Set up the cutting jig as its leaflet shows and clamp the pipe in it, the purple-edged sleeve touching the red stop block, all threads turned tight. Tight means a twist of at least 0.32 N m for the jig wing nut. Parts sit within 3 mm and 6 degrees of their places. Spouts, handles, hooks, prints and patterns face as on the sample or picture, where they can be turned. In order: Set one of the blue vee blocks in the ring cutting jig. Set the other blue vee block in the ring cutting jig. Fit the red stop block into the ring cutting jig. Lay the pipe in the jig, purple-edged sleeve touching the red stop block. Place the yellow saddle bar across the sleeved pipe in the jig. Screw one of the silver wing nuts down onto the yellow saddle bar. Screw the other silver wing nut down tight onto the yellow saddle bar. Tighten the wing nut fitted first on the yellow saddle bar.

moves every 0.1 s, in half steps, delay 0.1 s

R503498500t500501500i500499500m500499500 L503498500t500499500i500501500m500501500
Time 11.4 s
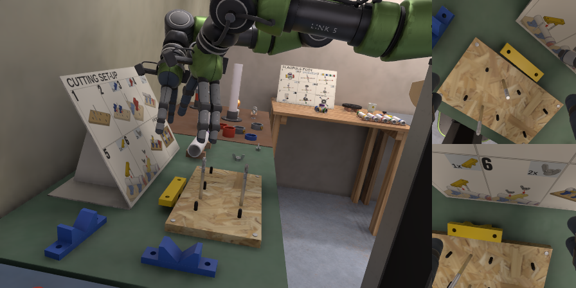C518 R473549434492599492496508600126t500425646i512574647m488574647e562483463 L493538400489599505459491591126t500575645i512426647m488426647e591483366

R502494504501500501500t500509500i500491500m500491500 L501498493500498500500t500491500i500509500m500509500
R499490513502500504500t500512500i500488500m500488500 L495496482499494501500t500488500i500512500m500512500
R492480531502500510500t500511500i500489500m500489500 L486492459494488503500t500489500i500511500m500511500
R483468553502502516500t500510499i500490499m500490499 L475488433492480506500t500489500i500511500m500511500
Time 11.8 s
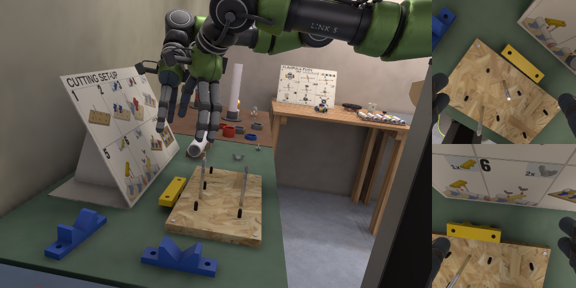C518 R472548435491599492495507600111t500435646i512563647m488563647e562483464 L492538399489599504458491590112t500565646i512436647m488436647e591483366

R477454574502502521500t500501500i500501500m500501500 L463486408487472507500t500499500i500501500m500501500
R470442593504502525500t500511501i500492501m500492501 L456482387486466509500t500489501i500508501m500508501
R468436604505502530500t500504500i500496500m500496500 L450480373482462510500t500497500i500503500m500503500
R465434610507502531500i500497499m500497499 L448480366482460510500t500497499
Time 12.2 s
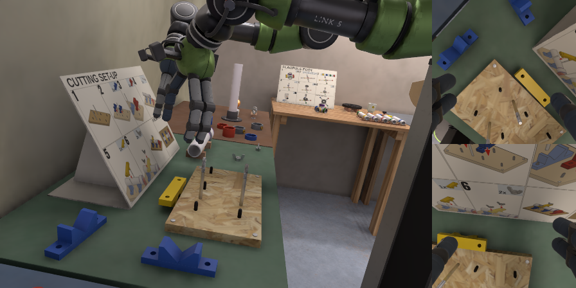C518 R467540449478597494496505600092t500446646i512555647m488555647e565485467 L485536382485599495443496582093t500555646i512445647m488445647e590483363

R465434613507504531500t500500499i500498499m500498499 L448480369482460510500t500501499i500499499m500499499
R465432613507504531500t500513500i500491500m500491500 L453482378483462509500t500485500i500511500m500511500
R468436607505504530500t500501500i500499500m500499500 L462484401485468508500t500499500i500502500m500502500
R470440598504502528500i500501500m500501500 L472488427489478506500t500489500i500509500m500509500
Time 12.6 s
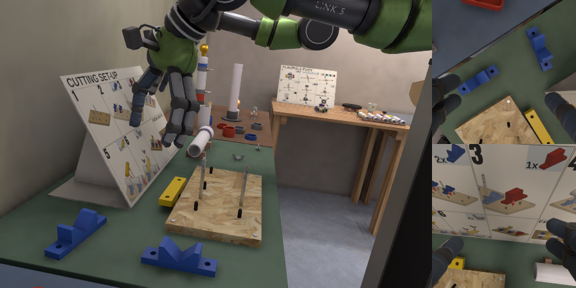C518 R461530466462592497497502600081t500452646i512550647m488550647e567485471 L477533363483597483428500569080t500548646i512451647m488451647e587481360

R476450581503502523500 L483490454493486504500t500506499i500496499m500496499
R482462560503502517500
R490476537 Li500495500m500495500
Lt500503500
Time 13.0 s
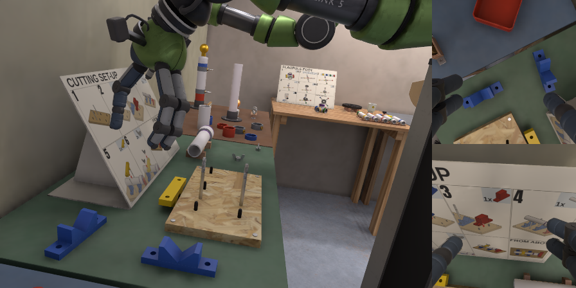C518 R457524477453588498498500600089t500447646i512553647m488553647e566485474 L475532357482596479424500565088t500553645i512448646m488448646e585480359

hold
R501496501500500503500
hold
hold
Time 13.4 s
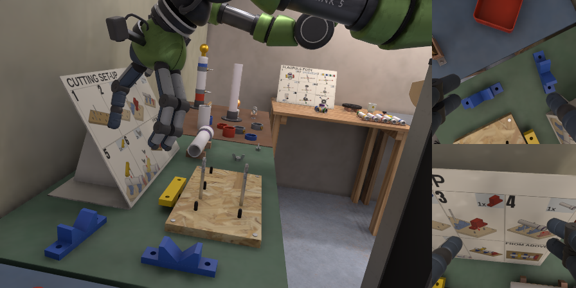C518 R456523478452587499498500600089t500446646i512553647m488553647e566485474 L475532357482596478423500564090t500554645i512447647m488447647e585480359

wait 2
R503498497
R504496496 L506498497
hold
R506496497
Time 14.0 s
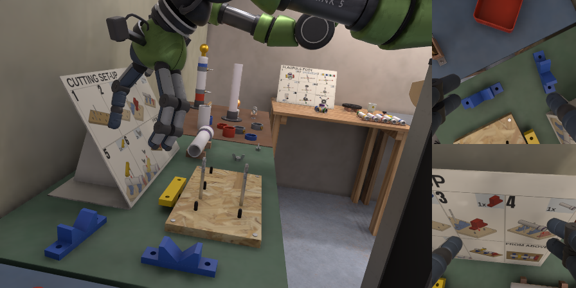C518 R456523478451587499498500600089t500446646i512553647m488553647e566485474 L475532357482596478424500564090t500554645i512447647m488447647e585480359

hold
hold
hold
B500499500
B499492499
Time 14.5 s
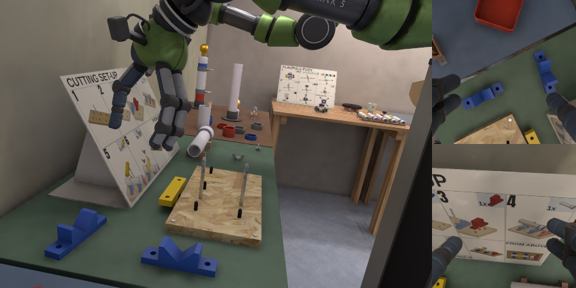C518 R457523478451587499498500600089t500446646i512553647m488553647e567485474 L475532357482596478424500564090t500554645i512447647m488447647e585481359

B498481497
B496468495
B495457493
B494449491
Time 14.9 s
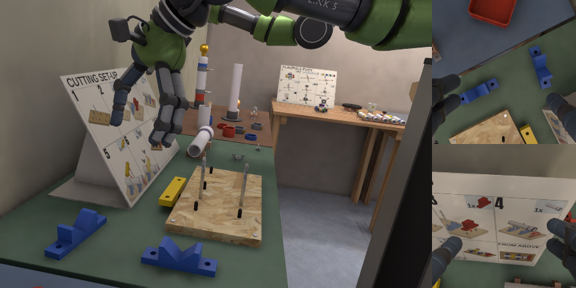C518 R456522485451587500499499600089t500446646i512553647m488553647e566485482 L474532363482596479424500565090t500554645i512447647m488447647e584481367

B493446491
B493446491
B494450492
B495457493
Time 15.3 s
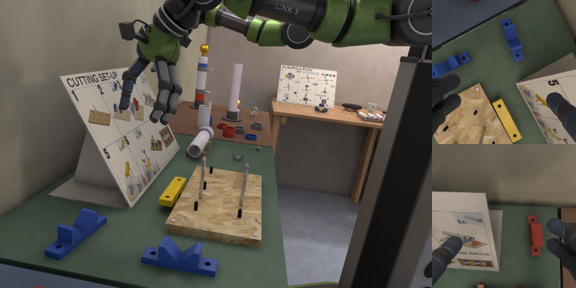C518 R454523518451587500502501600089t500446646i512553647m488553647e564485512 L468532396481596479426501567090t500554645i512447647m488447647e578481396

B496467494
B498479496
B499491498
hold
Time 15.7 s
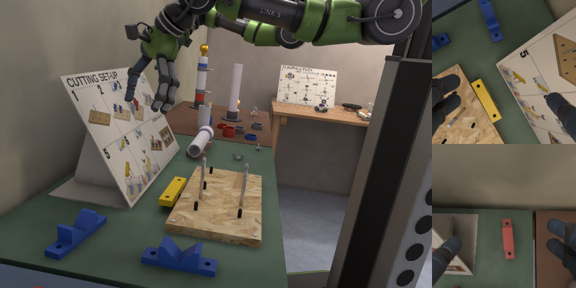C518 R454523532451587501503501600089t500446646i512553647m488553647e564485522 L466532410481596479427501568090t500554645i512447647m488447647e576481406

hold
hold
hold
hold
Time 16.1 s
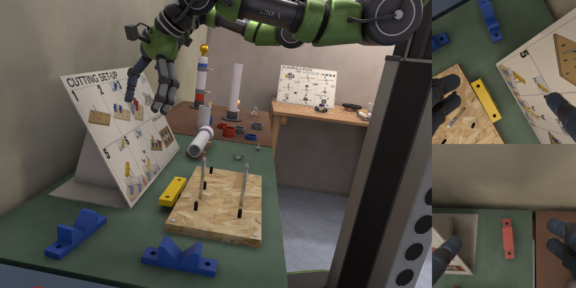C518 R454522531451587502503500600089t500446646i512553647m488553647e564485522 L466532409481596480427500568090t500554645i512447647m488447647e576481406

hold
hold
hold
hold
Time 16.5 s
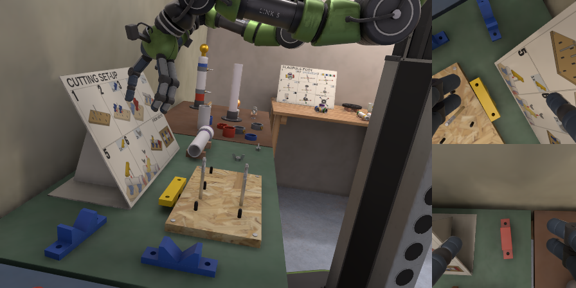C518 R454523532451587501503500600089t500446646i512553647m488553647e564485522 L466532410481596479427500568090t500554645i512447647m488447647e576481407

R504498493t500503500i500496500m500496500 L498498487499496501500t500496500i500504500m500504500
R503498491t500511500i500488500m500488500 L491496475497492503500t500488500i500511500m500511500
R504500493t500511500i500488500m500488500 L479492450493484504500t500488500i500511500m500511500
Rt500511500i500488500m500488500 L467488425492478506500t500488500i500512500m500512500
